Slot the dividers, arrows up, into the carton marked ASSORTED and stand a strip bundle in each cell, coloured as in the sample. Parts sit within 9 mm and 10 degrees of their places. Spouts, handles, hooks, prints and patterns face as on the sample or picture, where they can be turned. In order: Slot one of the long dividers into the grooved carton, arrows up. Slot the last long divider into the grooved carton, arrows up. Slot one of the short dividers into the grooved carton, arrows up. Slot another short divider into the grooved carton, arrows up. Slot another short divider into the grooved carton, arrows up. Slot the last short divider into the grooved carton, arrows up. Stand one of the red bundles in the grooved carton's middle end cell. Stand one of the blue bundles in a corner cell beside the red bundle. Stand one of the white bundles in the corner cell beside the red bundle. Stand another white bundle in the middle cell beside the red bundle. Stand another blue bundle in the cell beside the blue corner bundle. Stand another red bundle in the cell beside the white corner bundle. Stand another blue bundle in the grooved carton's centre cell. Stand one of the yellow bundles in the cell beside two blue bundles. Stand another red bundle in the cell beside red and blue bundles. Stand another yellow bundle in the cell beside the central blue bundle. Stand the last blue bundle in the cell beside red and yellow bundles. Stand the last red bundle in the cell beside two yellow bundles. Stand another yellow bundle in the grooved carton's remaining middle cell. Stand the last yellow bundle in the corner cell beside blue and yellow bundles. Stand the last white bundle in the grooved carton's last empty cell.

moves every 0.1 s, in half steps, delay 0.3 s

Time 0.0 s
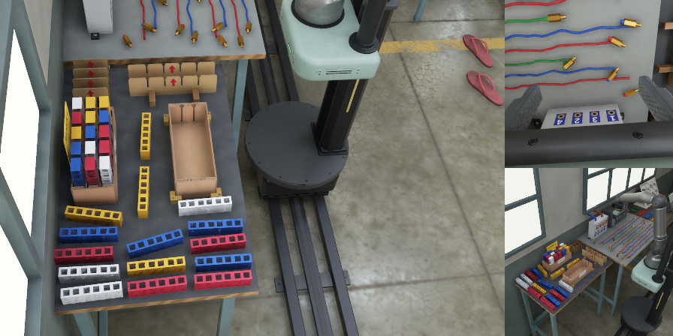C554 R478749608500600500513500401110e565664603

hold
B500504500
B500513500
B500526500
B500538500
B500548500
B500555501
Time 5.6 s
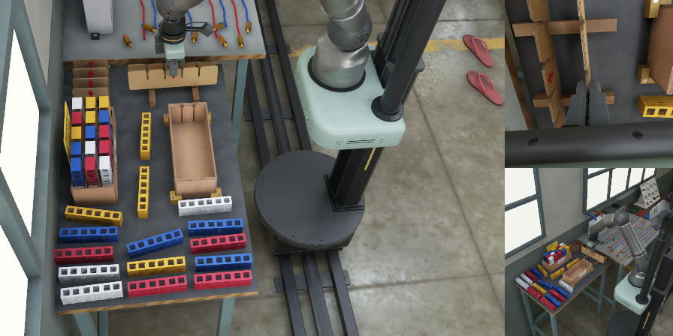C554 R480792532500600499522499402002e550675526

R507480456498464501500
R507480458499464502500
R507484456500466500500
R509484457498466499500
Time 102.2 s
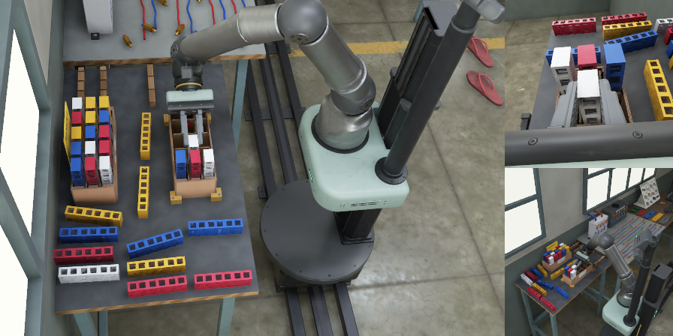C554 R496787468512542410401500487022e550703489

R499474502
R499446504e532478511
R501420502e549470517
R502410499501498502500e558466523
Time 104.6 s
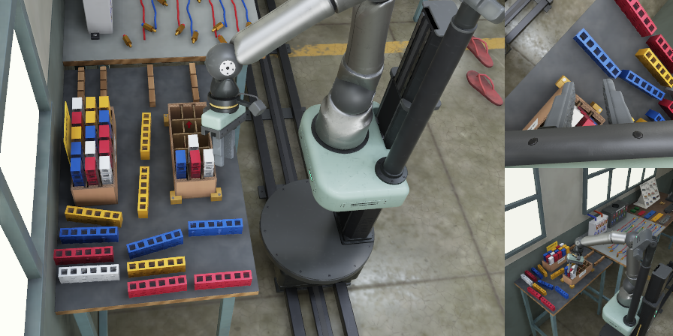C554 R515774445503592462451468419031e588687506

R517530474521480524500
R517528475519480524500
R515530475519480524500
R517534475519480524500
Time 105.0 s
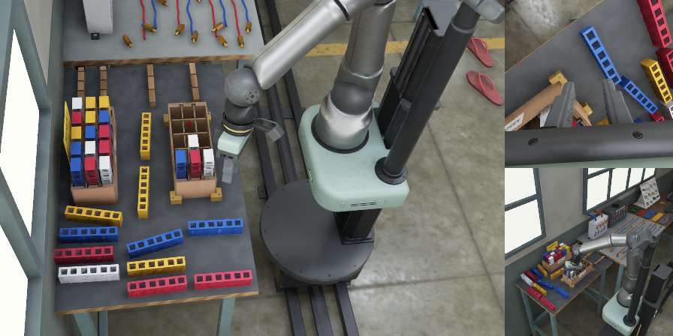C554 R519781440490597476471474408031e589687505

R517536475519480524500
R515540475519480524500
R515544475517480523500
R515548475517480521500
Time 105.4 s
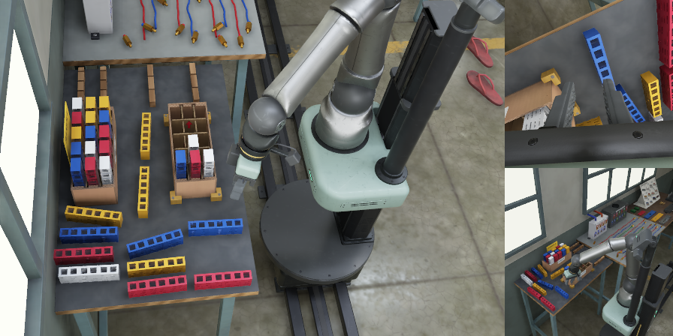C554 R522788434476596487490484402031e590688500

R514546479516482519500
R511540482512486516500e515512452
R506524491
R503508497501498502500
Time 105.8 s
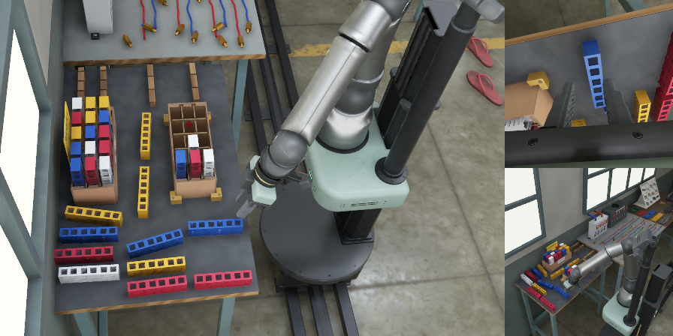C554 R525798429462592494507497400031e591690490

hold
hold
R489512501
R481526501
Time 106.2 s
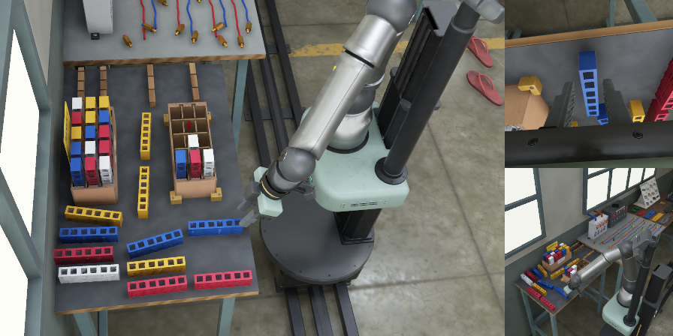C554 R526801428458591496510500401031e593691486

R486536498
R496538499
R500536500
R500532500
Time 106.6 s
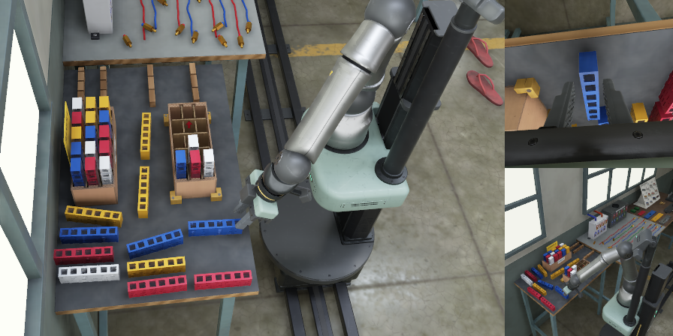C554 R524806428458591496510500401031e592692481

R500518500
hold
hold
R500500500500500500488
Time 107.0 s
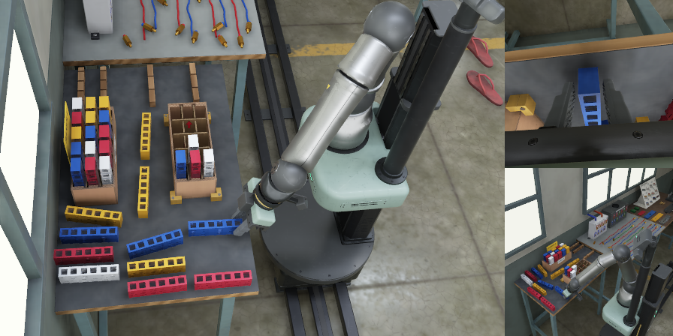C554 R524813427458591496510500401031e591695476

hold
hold
R500500500500500500495
hold
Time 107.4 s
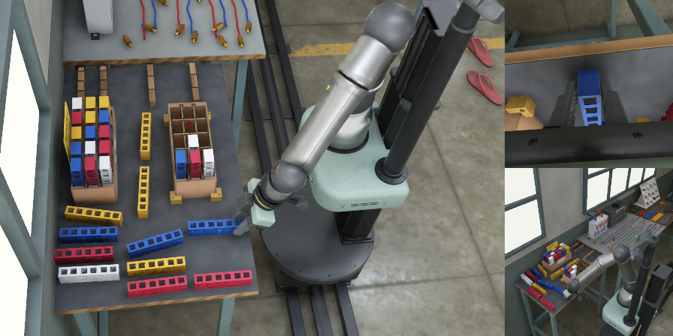C554 R524813428458591496510500401022e591694476

hold
R499472502499502498500
R496444507495504495500
R490430516489512487500
R484426521484518481500
R481426524483520477500
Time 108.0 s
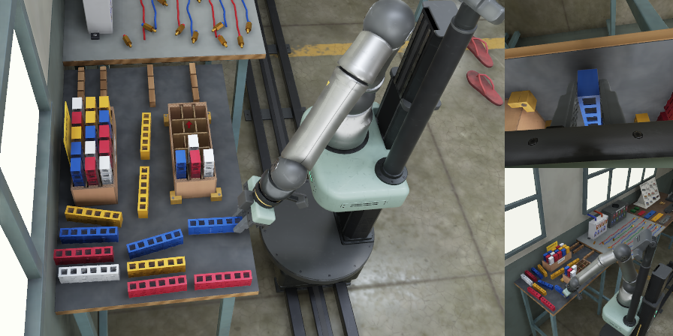C554 R523807428460591495509498400022e591692482

R481428524483520477500
R479430524481520476500
R481430524481520476500
R481430524483520477500
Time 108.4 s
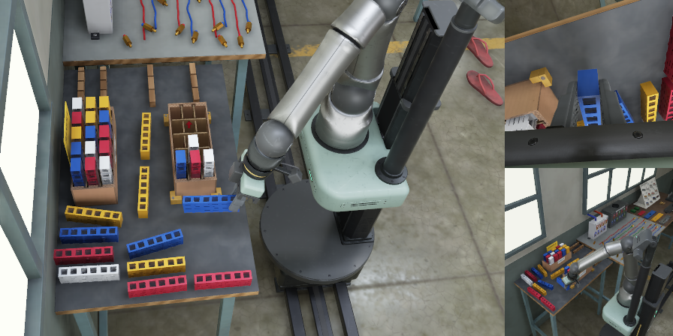C554 R519790433474596488493486401022e589689497

R479430524483520477500
R479430524481522476500
R480434522481522476500
R480444522483520479500
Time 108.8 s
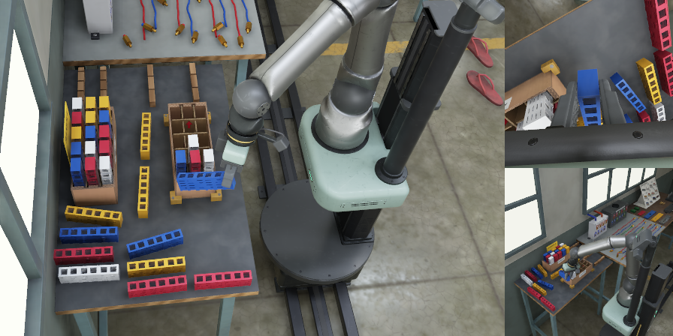C554 R515774439489597477474475407022e589687504

R480456522483518479500
R482466522483520477500
R480474522483520477500
R479480524483520477500
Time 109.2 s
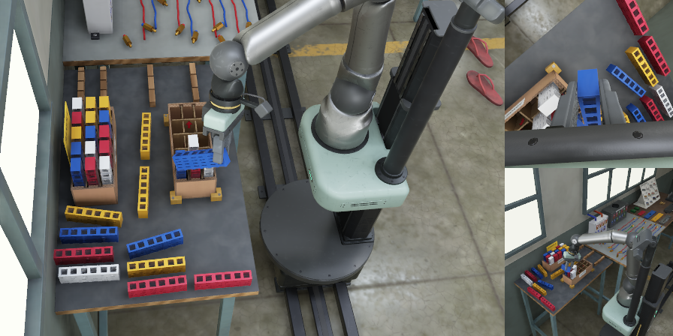C554 R511762443501594465455469416022e588687506

R479484524481520476500
R477484523481520476500
R477486523483520477500
R477486523483520477500
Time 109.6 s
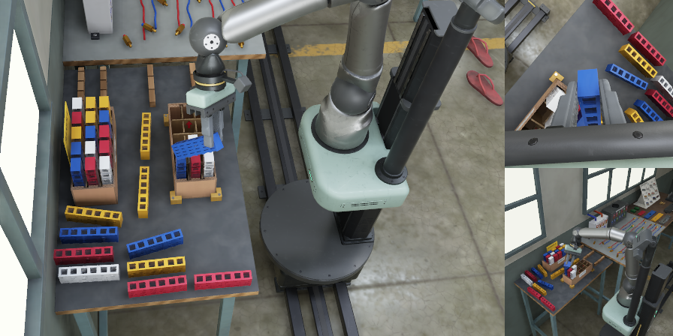C554 R506756449511587452437468429022e584688504

R477486523481522476500
R477488523481522476500e475506483
R477488523481520476500
R478492521481520476500
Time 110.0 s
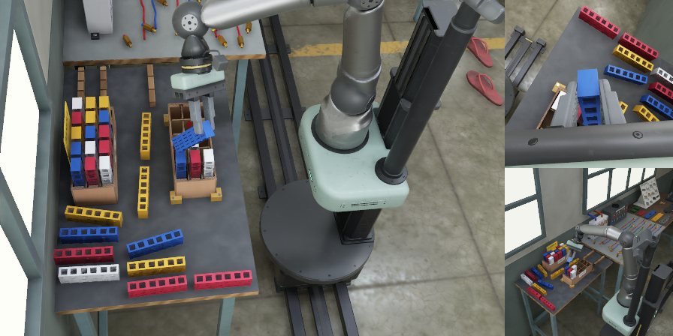C554 R501753454517577438421473445022e579689501

R477496525483520477500
R477498525483520477500
R475500523481520478500
R475504523481522476500
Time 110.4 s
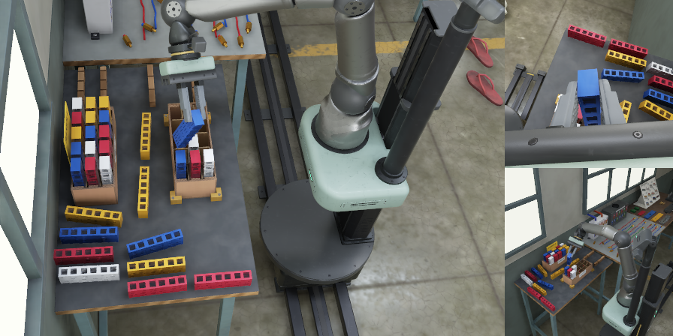C554 R496751459519564425409482462022e572691498

R475506523481520476500
R475508523483518479500
R478508519486516482500
R489504512492510490500
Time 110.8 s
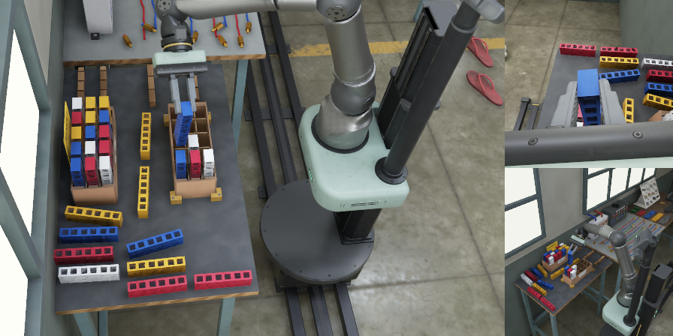C554 R490752464516549414403495478022e565694497

hold
hold
R501500498500500500500
R500506500
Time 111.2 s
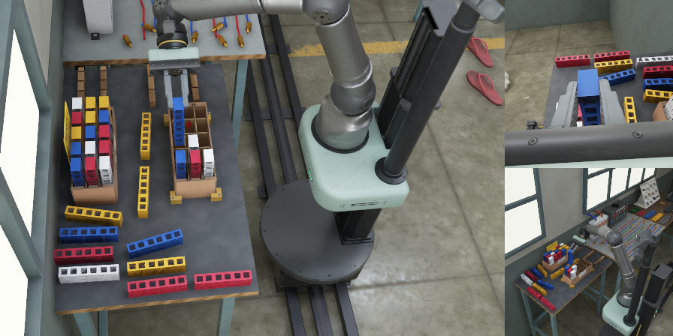C554 R487753467513542410401502486022e561695497

R500530500
R500554500501500498500
R501566498e472518480
R500566500e470520480
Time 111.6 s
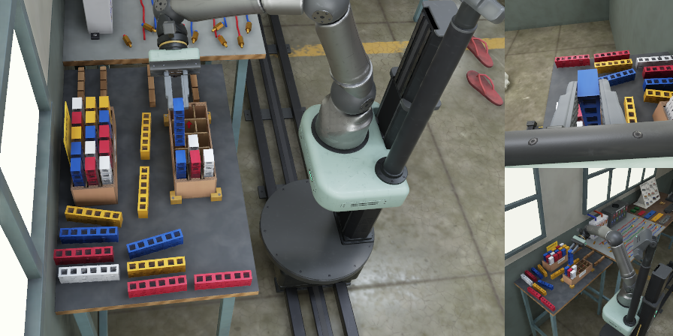C554 R488756467513542410401502486022e560696496

R500554500e475516485
R499542502
R500546500
R498554499
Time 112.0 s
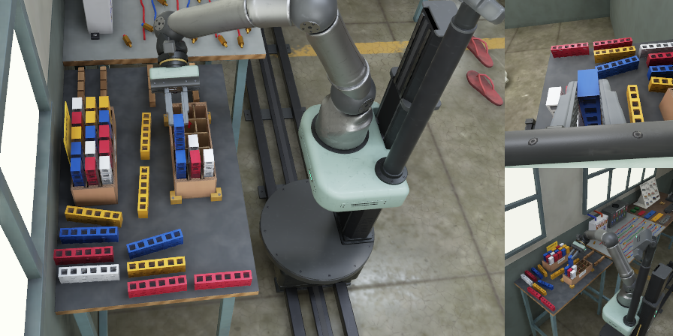C554 R488769467514542410401503486022e554700493

R500556500
R500552500
R500542500
R500530500
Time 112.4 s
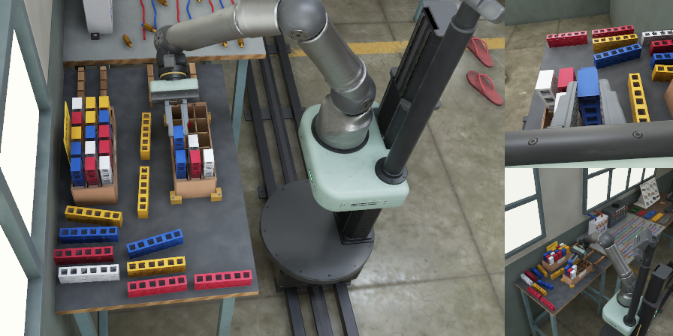C554 R487781467514542410401503486022e548704490

R500514500
R500504500
hold
hold
